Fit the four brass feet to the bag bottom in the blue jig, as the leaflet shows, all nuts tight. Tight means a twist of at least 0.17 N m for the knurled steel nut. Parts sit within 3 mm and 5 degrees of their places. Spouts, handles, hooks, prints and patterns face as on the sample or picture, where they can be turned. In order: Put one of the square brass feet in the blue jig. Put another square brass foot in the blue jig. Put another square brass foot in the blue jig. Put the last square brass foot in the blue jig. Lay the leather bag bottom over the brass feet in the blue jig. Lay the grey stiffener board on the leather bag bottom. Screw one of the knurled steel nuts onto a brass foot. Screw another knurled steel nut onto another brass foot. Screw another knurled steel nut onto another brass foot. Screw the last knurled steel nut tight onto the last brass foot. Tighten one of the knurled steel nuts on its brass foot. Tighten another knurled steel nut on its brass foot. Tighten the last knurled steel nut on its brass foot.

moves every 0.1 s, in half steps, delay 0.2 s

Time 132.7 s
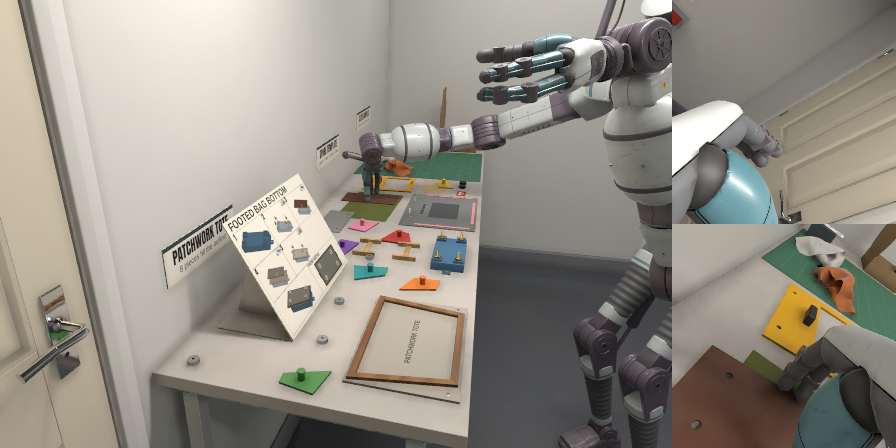C522 R536654727500600501529499596090t521502654i534613655m509612654e642588702 L555513434403509524522481596119t521514652i530370654m506370654e664607450

R500494500t500509500i500496500m500494500
R500486500t500508500i500497500
R500478500t500509500i500497500
R502472494m500493499
R504466489t501511500i500496500
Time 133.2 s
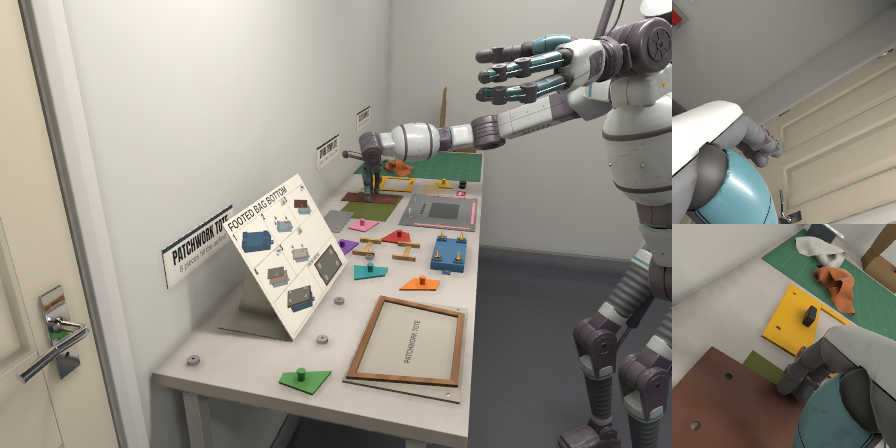C522 R536653727500600501529499596083t521507654i533608655m509612655e643588703 L554513434403510524522481596119t521514652i530370654m506370654e664607450

R506462485t501512500m500492499
R504464484t501513500i500495500
R503474488t501514500m500491499
R502488494t501515500i500494500
Rt501516500m500490499
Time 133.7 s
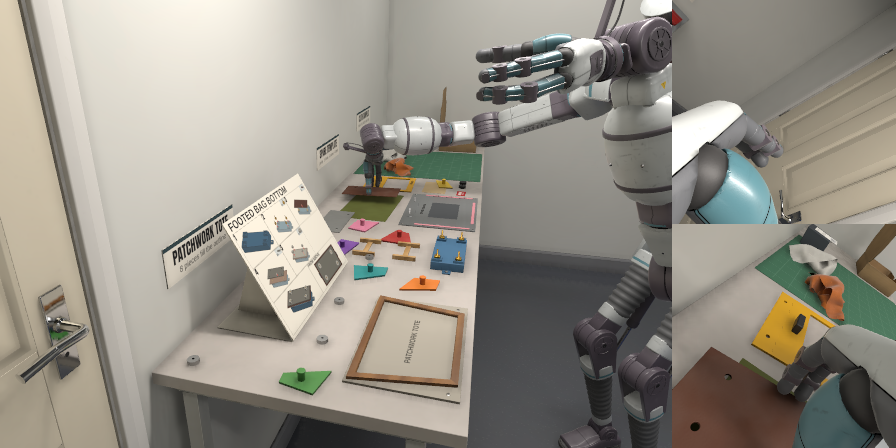C522 R537645724500600501529499596083t521506654i533608655m509612654e644585705 L554513434403509524522481596119t521514652i530370654m506370654e664607450

hold
Rt501518500i499493500m499489499
R502496490498496499500
R509488471500488500500t501520500i499492500m499488499e515490517
R519480447500478500500t501521500e528488528
